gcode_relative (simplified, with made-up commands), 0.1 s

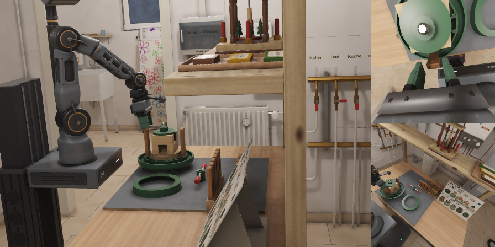R 301 191 206, 17 0 -99, 0 -100 0, 40. Base. Camera 875 -1728 657, -20 95 -22, 98 19 -6

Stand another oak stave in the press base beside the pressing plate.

G91 G1 X8.5 Y-5.6 Z10.9
